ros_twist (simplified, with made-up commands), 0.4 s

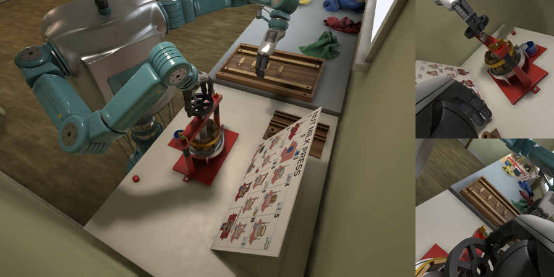R 447 53 1033, 0 0 -100, -31 95 0, 84, tips 14 -3 124, 21 96 126, 4 97 125. L 453 362 998, 0 1 -100, -34 94 0, 39, tips 15 -20 124, 21 -74 125, 4 -74 125. Base. Camera 857 -245 1482, -50 39 -78, 67 74 -6

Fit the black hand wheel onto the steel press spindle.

right_twist: {linear: {x: 0.006, y: 0.001, z: -0.010}, angular: {x: 0.00, y: 0.00, z: 0.00}}
right_gripper: {position: 0.069}
right_thumb: {thumb_x: 0.000, thumb_y: 0.000, thumb_z: 0.000}
right_index: {index_x: 0.000, index_y: 0.000, index_z: 0.000}
right_middle: {middle_x: 0.000, middle_y: 0.000, middle_z: 0.000}
left_twist: {linear: {x: 0.000, y: 0.000, z: 0.000}, angular: {x: 0.00, y: 0.00, z: 0.00}}
left_gripper: {position: 0.039}
left_thumb: {thumb_x: 0.000, thumb_y: 0.000, thumb_z: 0.000}
left_index: {index_x: 0.000, index_y: 0.000, index_z: 0.000}
left_middle: {middle_x: 0.000, middle_y: 0.000, middle_z: 0.000}
cmd_vel: {linear: {x: 0.000, y: 0.000}, angular: {z: 0.000}}
